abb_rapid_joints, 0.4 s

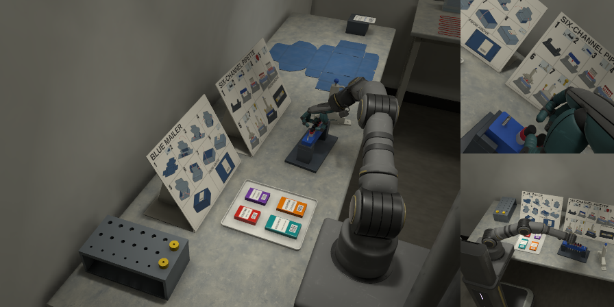R joints 76 58 1 58 46 64 -87, 316 -488 125, 9 15 -98, 99 -11 8, 11, tips 14 22 90, 15 56 91, 6 36 60. Torso joints 573. Base. Camera 104 736 991, 30 -72 -63, -92 -40 2
MoveAbsJ [76.2,57.8,1.2,58.0,46.0,64.3,-87.1], vmax, fine, tool0;
g_MoveTo 11.2;
Set_thumb [14.5,22.2,90.1];
Set_index [14.5,56.2,91.1];
Set_middle [5.6,35.7,60.1];
Set_torso [572.6];
Set_base [0.0,0.0,0.0];

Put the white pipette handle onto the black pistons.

MoveAbsJ [80.1,52.4,0.5,61.5,45.4,68.6,-88.7], vmax, fine, tool0;
g_MoveTo 12.1;
Set_thumb [14.5,21.7,90.2];
Set_index [14.6,56.8,90.9];
Set_middle [5.6,36.0,61.9];
